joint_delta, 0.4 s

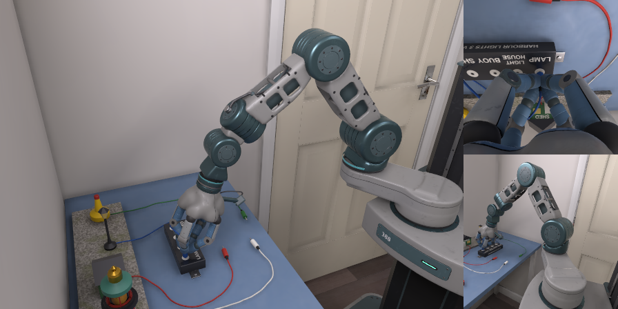R joints 71 -52 31 108 -4 21 -49, 570 -284 68, 35 -4 -94, 79 55 27, 4, tips 0 -10 157, 9 0 157, 0 13 158, -14 0 158. Torso joints 585. Camera 881 338 699, -50 -72 -48, -82 57 1

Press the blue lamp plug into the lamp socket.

R499501519497500489499496t500507496i488500493m500488494r512500494
